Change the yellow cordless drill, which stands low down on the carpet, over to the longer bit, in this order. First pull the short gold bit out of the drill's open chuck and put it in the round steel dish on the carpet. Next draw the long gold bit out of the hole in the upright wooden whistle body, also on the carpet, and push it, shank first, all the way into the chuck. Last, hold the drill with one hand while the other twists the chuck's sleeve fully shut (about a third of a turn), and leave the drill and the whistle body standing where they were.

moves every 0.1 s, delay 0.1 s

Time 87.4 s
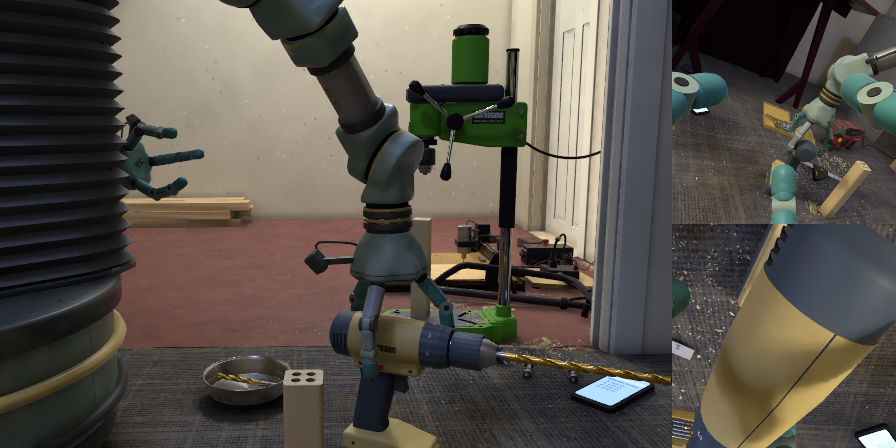C509 R518571431504600498544501590119t500432647i558534647m442534647e480458404 L435518513594486468471416453076t500546646i540477646m460477646e346469555

R498454500
R498444499
R498438498
R498435497e511454468
R498438497e507458471
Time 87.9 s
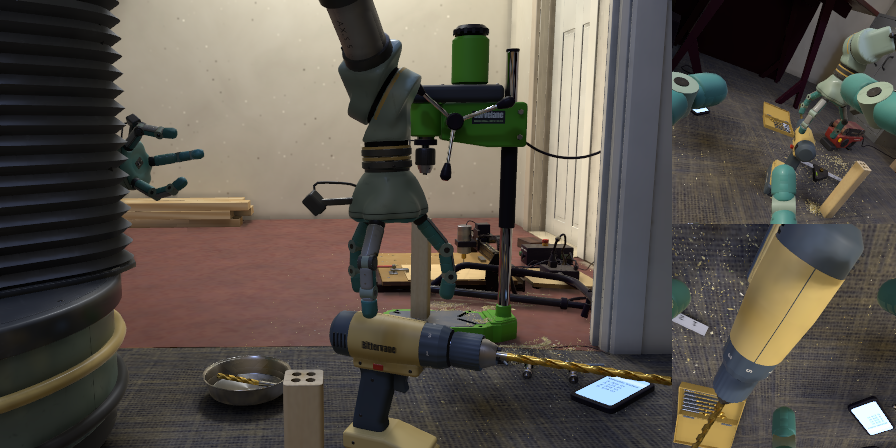C509 R518550431504600498544500590119t500432647i558534647m442534647e486441391 L435518513594486468471416453076t500546646i540477646m460477646e346469555

R498450498e505468480
R498464498
R499479499
hold
R499495500
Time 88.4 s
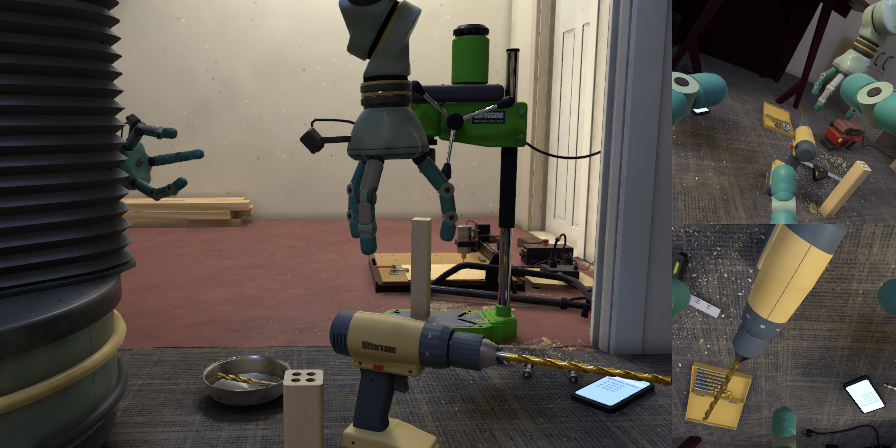C509 R517536430504600498544500590119t500432647i558534647m442534647e487432385 L435518513594486468471416453076t500546646i540477646m460477646e346469555

hold
hold
hold
hold
hold
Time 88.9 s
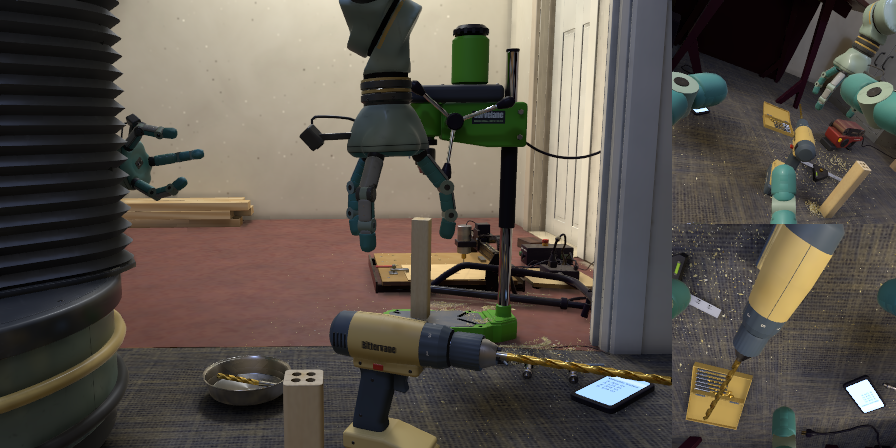C509 R517536430503600498544501590119t500432647i558534647m442534647e487432385 L435518513594486468471416453076t500546646i540477646m460477646e346469555

hold
hold
hold
hold
hold
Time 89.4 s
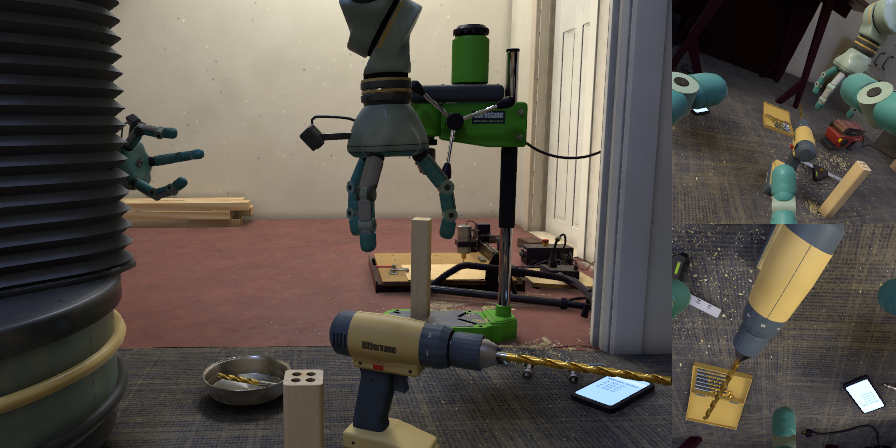C509 R517536430503600498544501590119t500432647i558534647m442534647e487432385 L435518513594486468471416453076t500546646i540477646m460477646e346469555

done
